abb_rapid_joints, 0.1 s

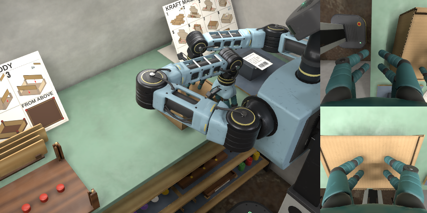R joints 78 12 -81 81 -106 93 -25, 495 4 897, 5 0 -100, 3 -100 0, 45, tips 19 -30 131, 19 31 131, -19 31 131, -19 -32 131. L joints 93 25 -94 125 -91 86 102, 314 20 924, 2 0 -100, 100 4 2, 20, tips 19 18 131, 19 -18 131, -19 -18 131, -19 18 131. Torso joints 667. Base. Camera -277 773 1808, 57 -45 -69, -62 -79 0
T_ROB_R: MoveAbsJ [77.7,12.1,-80.7,80.8,-105.6,93.1,-24.8], vmax, fine, tool0;
T_ROB_R: g_MoveTo 44.6;
T_ROB_R: Set_thumb [18.6,-30.0,131.2];
T_ROB_R: Set_index [18.6,30.8,131.3];
T_ROB_R: Set_middle [-18.6,30.9,131.2];
T_ROB_R: Set_ring [-18.6,-31.8,131.4];
T_ROB_L: MoveAbsJ [92.6,24.6,-94.0,124.7,-91.1,86.4,102.2], vmax, fine, tool0;
T_ROB_L: g_MoveTo 19.7;
T_ROB_L: Set_thumb [18.7,18.0,130.9];
T_ROB_L: Set_index [18.6,-17.9,131.1];
T_ROB_L: Set_middle [-18.6,-17.9,131.3];
T_ROB_L: Set_ring [-18.6,18.1,131.0];
Set_torso [666.8];
Set_base [0.0,0.0,0.0];

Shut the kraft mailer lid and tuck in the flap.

T_ROB_R: MoveAbsJ [80.6,12.0,-78.8,81.7,-103.4,96.4,-24.2], vmax, fine, tool0;
T_ROB_R: g_MoveTo 28.6;
T_ROB_R: Set_thumb [18.6,-22.7,131.2];
T_ROB_R: Set_index [18.6,23.1,131.2];
T_ROB_R: Set_middle [-18.6,23.5,131.2];
T_ROB_R: Set_ring [-18.6,-24.2,131.3];
T_ROB_L: MoveAbsJ [92.6,24.4,-94.0,124.7,-91.1,86.4,102.4], vmax, fine, tool0;
T_ROB_L: g_MoveTo 19.9;
T_ROB_L: Set_thumb [18.7,18.1,130.8];
T_ROB_L: Set_index [18.6,-18.2,131.6];
T_ROB_L: Set_middle [-18.6,-18.1,131.4];
T_ROB_L: Set_ring [-18.6,18.0,131.1];
